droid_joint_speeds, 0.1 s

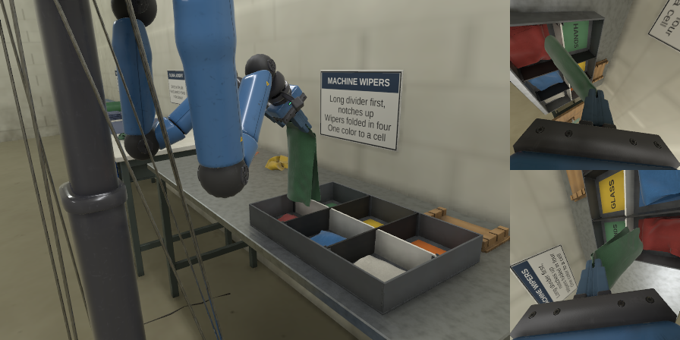R joints -39 -2 135 -22 -95 -62, 451 -22 322, 67 7 -74, -74 1 -68, 3. L joints -4 -10 139 28 -85 -89, 452 85 323, 58 -51 -64, 74 -1 67, 2. Torso joints 815. Base. Camera -207 -838 512, 49 82 -29, 85 -52 -5

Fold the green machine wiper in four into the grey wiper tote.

[0.02, -0.10, -0.13, 0.02, 0.22, 0.07, 1.00, 0.01, -0.08, -0.16, 0.02, 0.21, -0.12, 1.00, 0.000, 0.000, 0.000, 0.00]
